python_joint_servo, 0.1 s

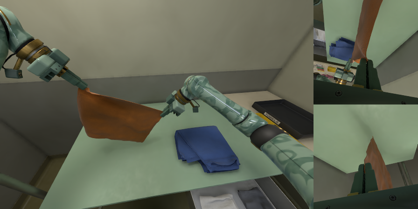R joints 62 35 -48 100 109 -96 0, 516 -98 1064, 17 57 -81, -98 19 -7, 2. L joints 82 38 -34 89 146 -139 21, 517 208 1247, 14 -50 -85, 98 16 7, 2. Torso joints 378. Base. Head -8 38. Camera 138 -12 1427, 78 -11 -62, -14 -99 0
right.servo_j([1.084, 0.616, -0.838, 1.752, 1.894, -1.673, 0.005])
right.gripper.move(0.002)
left.servo_j([1.433, 0.658, -0.602, 1.545, 2.545, -2.433, 0.360])
left.gripper.move(0.002)
torso.move(0.378)
base.move(0.000, 0.000, 0.000)
head.move(-0.140, 0.664)

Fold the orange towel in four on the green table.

right.servo_j([1.191, 0.618, -0.909, 1.733, 1.967, -1.803, 0.065])
right.gripper.move(0.003)
left.servo_j([1.423, 0.688, -0.667, 1.564, 2.517, -2.393, 0.281])
left.gripper.move(0.004)
